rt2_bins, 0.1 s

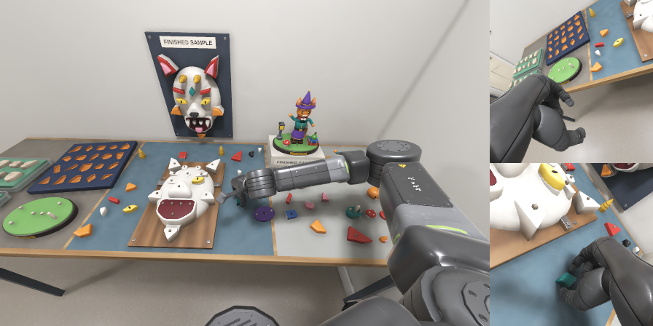R 451 -150 17, 0 -1 -100, 100 9 0, 16, tips 15 25 124, 15 68 126, 6 43 75, -10 40 66, -21 39 59. L 273 419 225, 0 0 -100, -100 0 0, 24, tips 15 -20 124, 15 -74 125, 6 -44 74, -10 -40 66, -21 -39 59. Base. Camera 89 -28 551, 69 -27 -68, -35 -94 1

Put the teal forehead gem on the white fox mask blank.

0 128 128 128 128 128 128 232 128 129 128 128 127 128 128 128 128 128 128 128 128 128 128 128 128 128 128 128 128 190 128 128 128 128 128 128 128 128 128 128 128 128 128 128 128 128 128 128
